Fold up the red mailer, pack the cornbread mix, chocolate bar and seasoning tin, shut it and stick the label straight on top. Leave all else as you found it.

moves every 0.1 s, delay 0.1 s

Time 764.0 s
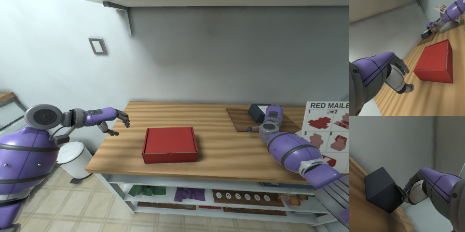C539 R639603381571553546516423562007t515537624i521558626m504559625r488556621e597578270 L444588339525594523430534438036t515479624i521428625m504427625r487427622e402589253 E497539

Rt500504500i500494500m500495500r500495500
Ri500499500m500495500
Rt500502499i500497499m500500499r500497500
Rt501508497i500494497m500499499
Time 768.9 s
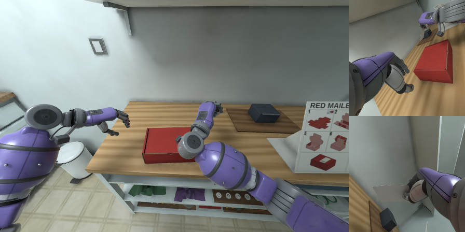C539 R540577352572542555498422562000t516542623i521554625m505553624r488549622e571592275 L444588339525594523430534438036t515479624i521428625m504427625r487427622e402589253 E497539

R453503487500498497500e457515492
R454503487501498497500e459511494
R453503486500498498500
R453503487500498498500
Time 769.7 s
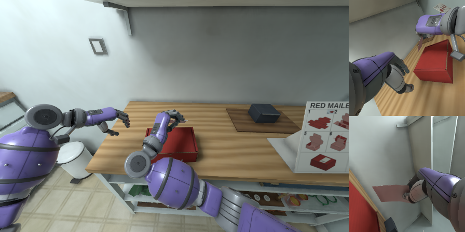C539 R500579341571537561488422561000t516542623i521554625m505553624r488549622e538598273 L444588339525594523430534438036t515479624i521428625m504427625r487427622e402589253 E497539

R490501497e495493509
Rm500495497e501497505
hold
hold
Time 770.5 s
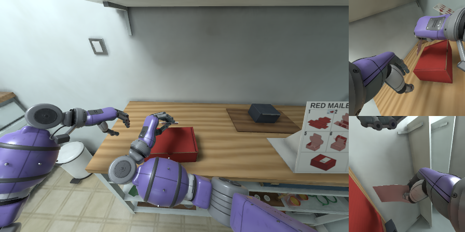C539 R493580339570536561487422561000t516542623i520554625m504553624r488549622e534594277 L444588339524595521428532439036t515479624i521428625m504427625r487427622e402588255 E497539

R500513500500500501500 L510495508493511507500t500496500i500504500m500505500r500506500
R500513500 L510495507493510507500t500496500i500504500
R500513499 L510495506494510507500t500496500i500504500m500505500r500506500
R500512497498500500500 L510496507494511508500t500496500i500504500m500505500
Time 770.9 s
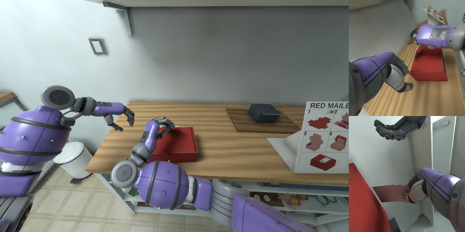C539 R492586339570537562488422561000t516542623i520554625m504553624r488549622e535595276 L448586342517598508417518448028t515474624i521432625m504431625r487434622e404581267 E497539

R500511494496500500500 L510496507493511508500t500496500i500504500m500505500r500505500
R500510493494500500500 L510496506493510507500i500504500m500505500
R500510493494500500500 L511497506494510507500t500496500i500505500m499505500r500505500
R500510493495500500500 L513499506494510507500t500496500i500505500m499505500
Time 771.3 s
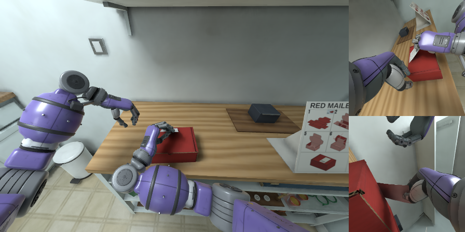C539 R492591336570540560488425565000t516542623i520554625m504553624r488549622e535597274 L452585344506600496408504461017t515469624i521437625m505437625r487439622e409574278 E497539

R501510493495500500500 L516502507495508506500i500505500m500505500
R501511493494500500500 L525507508497504503500t500499500i500501500m500501500
R500511494494500500500 L533513508t500494498i500503499m500502499
R500511495494500500500 L534516507500500500500t499499500i500501500m500501500
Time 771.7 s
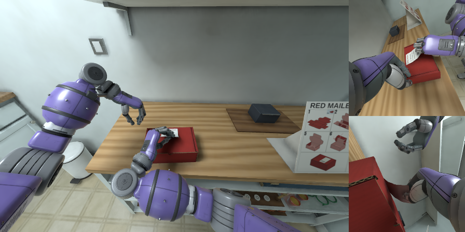C539 R493595333570544556488430571000t516542623i520554625m504553624r488549622e535598272 L459585347497599489404494471008t516466624i521442625m504442625r487442622e416569286 E497539

R500510496494500500500 L529515505t500496499i500503499
R500506497 L517509503t501491497i500505498m500503499
L507504501t502483494i500510497m500505498
R500501499 Lt500502501i500498501m500501500
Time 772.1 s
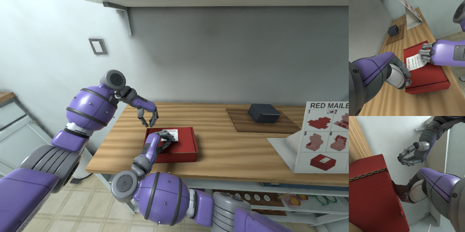C539 R493599332570549553488436576000t516542623i520554625m504553624r488549622e535600270 L471591349497599489404494472002t516461623i521445624m504443625r487442622e423571288 E497539

Rt501504499i500494498m500497499 Lt499504502i500498501
R500500500 L500500500t499507503i500497501m500497502
Rm500498499 Lm500498501
Rt500505498i500495498 L502501500
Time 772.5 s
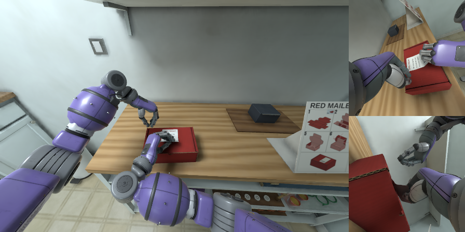C539 R493600331570548553487436576000t516542624i521554625m504552624r488549622e535600270 L471591349497599489404494472002t515461624i521444625m504445625r487442622e423571288 E497539

L515504501
L529507501
L538509501
L538511501
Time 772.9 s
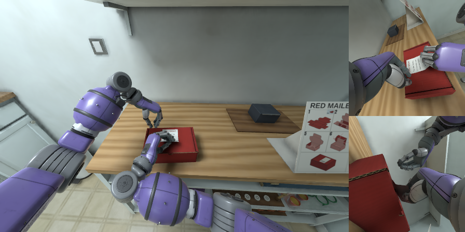C539 R493600332570548553488436576000t516541624i521554625m504552624r488549622e535600270 L477593349497599489404494472005t515463625i521443625m504443626r487442622e427572289 E497539

L530511500
L520511500
L511511499
L506512498
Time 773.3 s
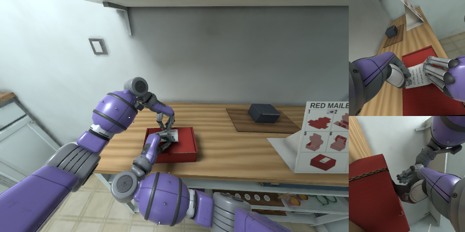C539 R493599331570548553488436576000t516542623i521554625m504552623r488549622e535600270 L490597349497599489404494472005t515463625i521443625m504443626r487442622e434573291 E497539

L503512497
L503511498
L502506499
L501504499
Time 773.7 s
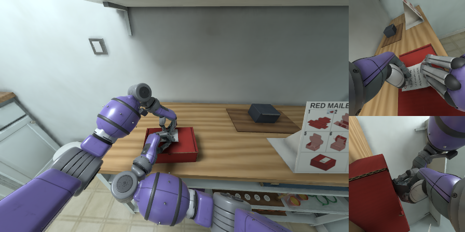C539 R493599332570548553488436576000t516542623i521554625m504552623r488549622e535600270 L492602349497599489404494472004t515463625i521443625m504444625r487442622e435576289 E497539

Lm500497501
hold
Lm500496502
Lm500495502
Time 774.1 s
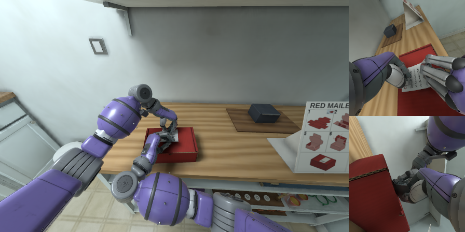C539 R493600332570548553488436576000t516541623i521554625m504552624r488549622e535600270 L492603349498599490404495471004t515463625i521443625m504446624r487443622e435576289 E497539

Rt500504499i500496499 Lm500495503
Rt500501500i500499500m500499500 Lm500494503
Rt500499500i500501500m500501500r500501500
Rt500499500m500502500r500502500 Lm500494503
Rt500498500i500502500m500503500r500503500 Lm500493504
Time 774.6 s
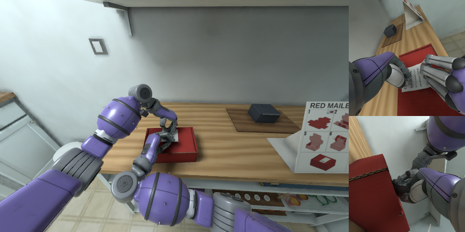C539 R493600332570548553488436576000t516541624i521554625m504553624r488550622e535600270 L492602349498599490404495471004t515463625i521443625m504445624r487443622e435576289 E497539

Rt500497500i500503500m500503500r500503500
Rt500493500i500506500m500506500r500507500 Lm499492504
Rt499487500i500510500m500509501r500510500
Rt499486500m500509501 Lm499492504
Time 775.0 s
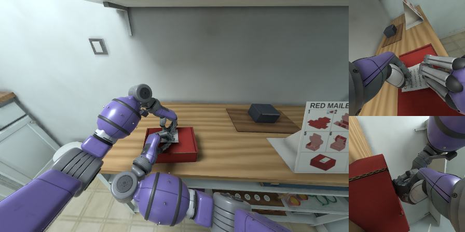C539 R493599332570548553488436576004t516538624i521557625m504556624r488554621e535600270 L492602349498599490404495471004t515463625i521443625m504445624r487443622e435576289 E497539

Rt498487500m500506501r500510500 Lm499491504
Rt497490500m500503501r500506500
Rt496492501 Lm500490504
hold
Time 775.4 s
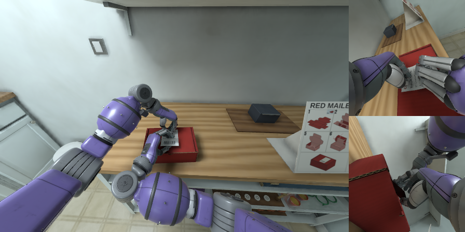C539 R493600332570548553487436575024t518526623i521566625m504565625r488565621e535600270 L492602348498599489404495472004t515463625i521443625m504445624r487443622e435576289 E497539

Rt498500501 Lm500490504
Rt500506500
Rt501507500
Lm499490505
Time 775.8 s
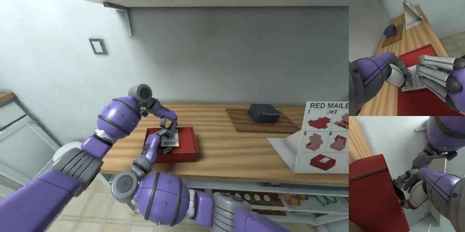C539 R493599332570548553488436575028t514523625i521566625m504566625r487566621e535600270 L492602349498599490404495471005t515463625i521443625m504444625r487443622e435576289 E497539

hold
hold
R500500492499499499500t500498500i500502500m500502500r500502500
R501499484499498500500t500497500i500503500m500503500r500503500e503509486
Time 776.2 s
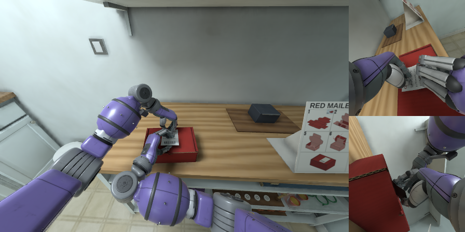C539 R493599332570548553488436576023t515528624i521566625m504566625r487566621e535600270 L492602349498599490404495471005t515463625i521443625m504444625r487443622e435576289 E497539

R503497481500497500500t500496500i500504500m500504500r500504500e505513479
R507495483501497500500t500498500e508513478 Lm500489505
R518490488502496500500t500497500i500503500m500503500r500503500e519512478
R531485494504495500500e533510483
